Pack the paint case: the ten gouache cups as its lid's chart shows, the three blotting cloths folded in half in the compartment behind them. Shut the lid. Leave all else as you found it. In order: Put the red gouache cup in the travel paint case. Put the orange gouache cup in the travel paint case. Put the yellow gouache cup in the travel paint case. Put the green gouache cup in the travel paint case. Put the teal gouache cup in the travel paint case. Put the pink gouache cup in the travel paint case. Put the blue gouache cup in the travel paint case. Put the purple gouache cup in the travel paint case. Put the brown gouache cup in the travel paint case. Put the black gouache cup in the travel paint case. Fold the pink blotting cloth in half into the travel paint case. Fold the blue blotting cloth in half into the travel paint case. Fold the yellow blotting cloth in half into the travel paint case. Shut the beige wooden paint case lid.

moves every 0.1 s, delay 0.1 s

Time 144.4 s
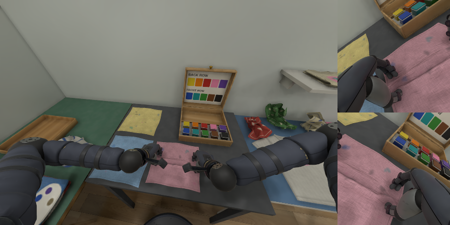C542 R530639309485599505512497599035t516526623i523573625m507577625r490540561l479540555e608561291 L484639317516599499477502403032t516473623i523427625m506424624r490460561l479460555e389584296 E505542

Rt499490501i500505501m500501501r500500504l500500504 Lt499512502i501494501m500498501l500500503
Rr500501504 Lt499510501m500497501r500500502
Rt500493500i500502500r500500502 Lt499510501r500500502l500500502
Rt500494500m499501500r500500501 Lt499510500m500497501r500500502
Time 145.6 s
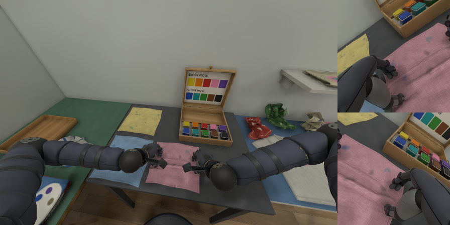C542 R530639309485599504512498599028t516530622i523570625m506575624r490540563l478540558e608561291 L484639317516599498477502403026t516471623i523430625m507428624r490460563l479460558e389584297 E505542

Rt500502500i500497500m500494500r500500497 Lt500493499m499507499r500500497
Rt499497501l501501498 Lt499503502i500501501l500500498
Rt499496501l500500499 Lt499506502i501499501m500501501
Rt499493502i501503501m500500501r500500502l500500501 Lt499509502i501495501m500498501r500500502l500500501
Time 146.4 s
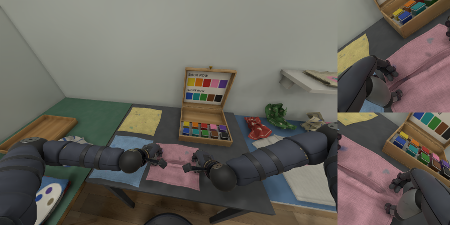C542 R530639309485599504512498599033t515525624i524573626m507572625r490540565l479540557e608561291 L484639317516599498477502403031t515475624i524427626m506430624r491460565l479461559e389584297 E505542

Rt500492500m500504501l500500502 Lt499509501
Rt499492500 Lt499509501m500495502r500500501
Rt500499500i500499500m500502501l500499501 Lt500499500i500502500m500499501
Rt500507499i500497499m500498500r500500499 Lt500492499i500504500m500503500r500500498l500500499
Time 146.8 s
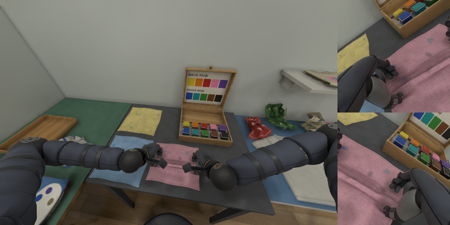C542 R530639309485599504512498599040t515519624i524574625m506573625r490540566l478539559e608561291 L484639317516599498477502403039t515480624i524426625m506425625r490460566l479461559e389584297 E505542

Rt501516498i499493499m500495499r500500497l500500498 Lt501486498i499506499m500506499r500500497l501500497
Rt501522495i499491498m499491498l501500497 Lt501484497i499506499m500507499r500500497
Rt501515497r500500497l501501497 Lt500492498i500504499r500500497l501499497
Rt500506499i500496500r500500497l501501497 Lt500498500l501500498
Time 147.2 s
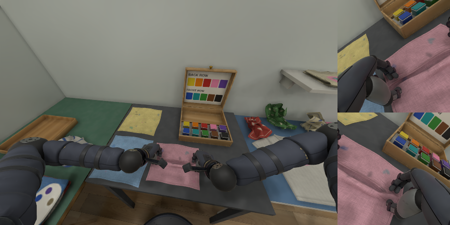C542 R530639309485599504512498599012t516538620i523565623m506567623r490540563l479539557e608561291 L484639317516599499477502403019t516464622i523433624m506428625r490460563l479461556e389584296 E505542

Rt500497502i500499501m500498501r500500497 Lt499504501i501500500m500503500l501500500
Rt499495502i500500501 Lt499510503i500498501m500503501r500500504l500500504
Rt499494502i500501501m500500501r499500500 Lt499504501m500501500
Rt499493502i501502501r500500502l501499502 Lt500495499i500502500m500503499r500499501l500500501
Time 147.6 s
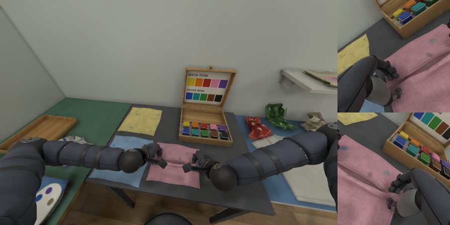C542 R530639309485599504512498599014t516536622i523564625m506565624r490540560l479540555e608561291 L484639317516599499477503403025t515470624i523432625m507429625r490460564l479461558e389584297 E505542

Rt499493502m500501502r500498503l500499504 Lt501486496i499507498m499507498r500500497l500500497
Rt500496501i501499500m500499501r500500505l500499505 Lt502480493i499510497m499510497
Rt500503500i500498500m500500501r500501503l500500503 Lt503475489i499513496m499514495r500500497
Rt501511497i499495498m500498499r500501499l500501499 Lt502483492m500511496r500500497l501499498
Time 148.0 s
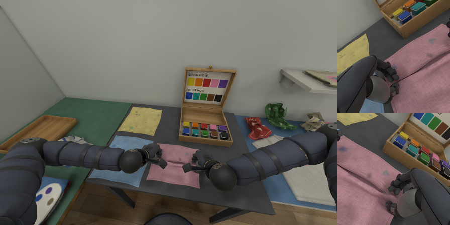C542 R530639309485599504512498599020t515530624i524565625m506565624r490539565l479539559e608561291 L484639317516599498477502403001t516454619i523440623m506436623r490460562l479461556e389584297 E505542

Rt501514496i499494498m500496498r500500497l501500497 Lt501495499i499505499m500504500l501499498
Rt501513496i499494498m500494498r500500497l501500497 Lt500502502i499502500m500499502r500500497l501499498
Rt502515494i499492498m500491497r500500497l501500498 Lt499506503i500501501m500498502l500500498
Rt502517492i499490497m500490496r500500497l500500498 Lt499505502i500502500m500499501r500499497l500500498
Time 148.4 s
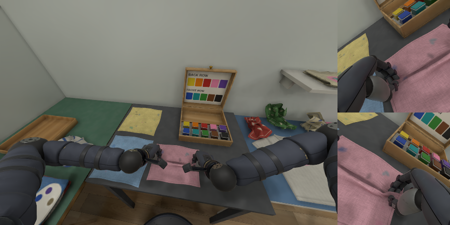C542 R530639309485599504512498599001t516544620i523559623m506561623r490540562l479539556e608561291 L484639317516599498477502403000t517453619i523440624m506440622r491460559l479460554e389584296 E505542

Rt502519490i498488496m499490496l500500498 Lt499502502i500502500l500500498
Rt503520490m499490496r500500497l500500498 Lt500499501i500502500m500500501l500499499
Rt503521490i498487495m499489496l500501498 Lt501494498i500504499m500502500r499499499
Rt503521489i499486495r500501498l500501498 Lt501493498i500505499m500503500r499498499l500499499
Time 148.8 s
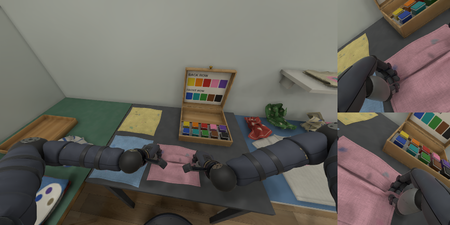C542 R530639309484599504512498599000t516545620i522559624m505559623r491540559l479540553e608561291 L484639317516599498477502403000t516455621i523442624m506441623r490459557l479459552e389584297 E505542

Rt503522489i498485495m500488495l500501498
Rr499501499 Lt500494498i499505499
Rt503523488i498484494r499501499l500501499 Lt501490496i498507498m500505499r500499500
Rm499488495l500501499 Lt501486494i498509497m500507498
Rm499487494r500501499 Lt502483492i498511496m500508497
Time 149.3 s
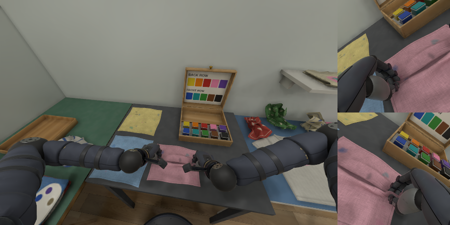C542 R530639309484599504512498599000t517545621i524559625m506558623r490541557l478541552e608561291 L484639317516599499477502403000t516454622i523442625m506442623r490457556l478459551e389584297 E505542

Rt502524488i496484494r500502499 Lt502479489i498513495m499510495
Lt503476487i498515494m499511494
Lt503475486m499511494
R500501500t503525487i497483493m500487494 L500499500t502482491i498512495m500508496
R500499501 L500498501t502482491
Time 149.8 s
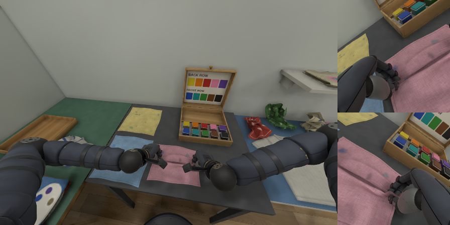C542 R529639309484599504512498599000t516545621i523559625m505558624r490543556l478542551e608561291 L484639317516599498477502403000t516453621i524443625m506444623r490457556l478459551e389584297 E505542

R501495502 L500494502t502483492i497512496m500508497
R501492502m499487493 L500491502t501491496i498508497m500504499r500499499l500499500
R500489502i497482493m499487493 L500489502t500493497i498507498m500503499
R500487502 L500487503t500492497
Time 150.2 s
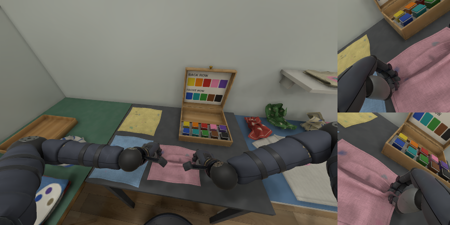C542 R530637309484599504512498599000t516545621i523559625m505557624r490543556l478542551e608560290 L484637318516599498477502403000t516453622i524443625m506444623r490456556l478458551e389583297 E505542

R501486503499500500500 L500486503499500500500e500489505
R501485504t504526486 L500485504r500501500
R501483505 L501483505
R501481505 L501481505i499508497
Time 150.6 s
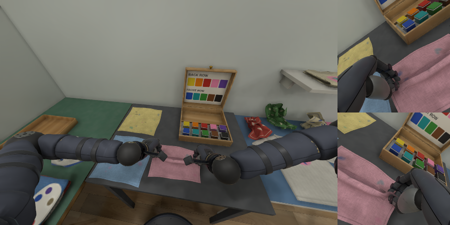C542 R530629311484599503512499599000t516545622i522559626m505556624r490543556l478542551e610554289 L484629319516599497477501403000t516453622i524442625m506444623r490457556l478458551e389578299 E505542

R501479506m501487493 L501479506
R501479507499500500500 L501478507
R501478508i498481492 L501478507499500501500
R501477508 L501477508
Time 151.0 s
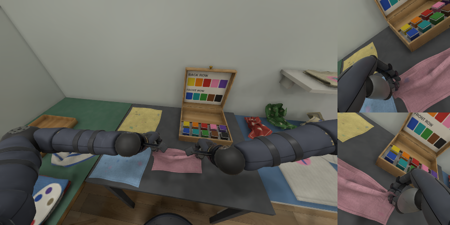C542 R530620314484599502512500599000t517545622i523559626m507557624r490543556l478542551e612547287 L484620322515599497477500403000t516453622i524443625m506444624r490457556l478458551e390573301 E505542

R502476509 L502477509e501485506
R504476510 L504477509e503485507
R506476512501500500500 L506476511501500500500e506486508
R508476514502499500500 L508476513502499499500e507489508
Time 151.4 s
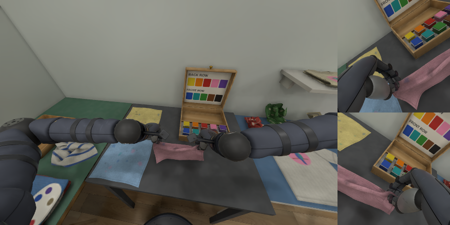C542 R532611318484599502512500599000t517545622i524558625m508557624r490543556l478542551e613542285 L486611326515599497477500403000t516453622i524443625m506444624r490457556l478458551e391568303 E505542

R509477515502499500500 L509476514502499499500e510487509
R509477515502499500500e506487487 L509476513502499500500
R509478514502499500500 L508478512502499500500
R508481512502499499500 L507482511502499499500
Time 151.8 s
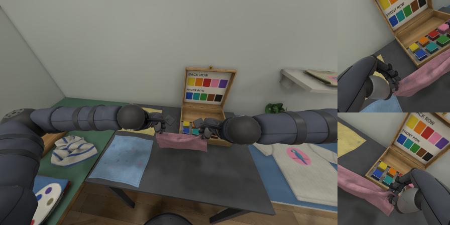C542 R535601324484599505511497599000t517545622i524558625m508557624r490543556l478542551e617536279 L489601332516599500479503402000t516453622i524443625m506444624r490457556l478458551e395563307 E505542

R505488508 L505488507
R503493505501500500500 L503492505501499500500
R501497503
hold
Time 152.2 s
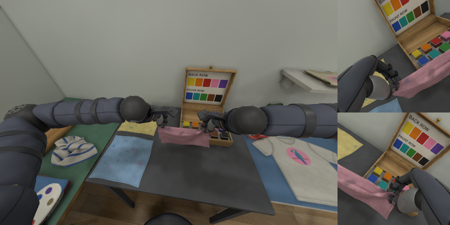C542 R537596328485599507510495599000t517545622i524558625m508557624r490543556l478542551e618534276 L491596335516599502480505402000t516453622i524443625m506444624r490457556l478458551e398560309 E505542

hold
hold
hold
hold
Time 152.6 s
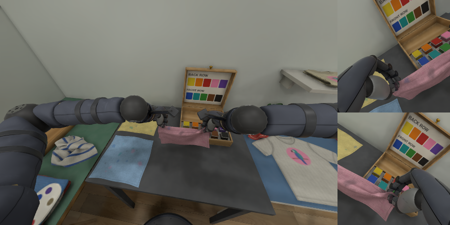C542 R537596328485599507510495599000t517545622i524558625m508557624r490543556l478542551e618534276 L491596335516599502480505402000t516453622i524443625m506444624r490457556l478458551e398560309 E505542

hold
hold
hold
hold
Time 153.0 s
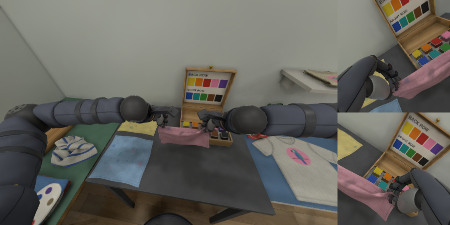C542 R537596328485599507510495599000t517545622i524558625m508557624r490543556l478542551e618534276 L491596335516599502480505402000t516453622i524443625m506444624r490457556l478458551e398560309 E505542

hold
hold
hold
hold
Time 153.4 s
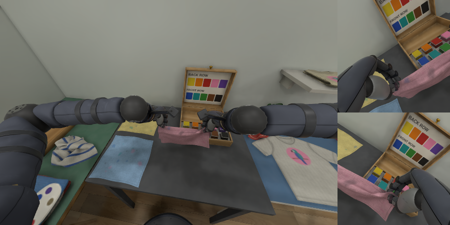C542 R537596328485599507510495599000t517545622i524558625m508557624r490543556l478542551e618534276 L491596335516599502480505402000t516453622i524443625m506444624r490457556l478458551e398560309 E505542

hold
hold
R503499502 L502499502
R506499504501500500500 L506498505501500500500
R511499509502500500500 L511497509502500499500
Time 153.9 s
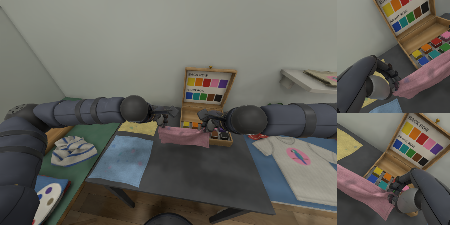C542 R538596328485599507510495599000t517545622i524558625m508557624r490543556l478542551e619534275 L492596335516599502480505402000t516453622i524443625m506444624r490457556l478458551e398560309 E505542

R516499513503500500500 L515496513503500499500
R521499518504500500500 L521494517504500499500
R525498521505500499500 L525493521505500499500
R528498523505500499500 L528492523505500499500
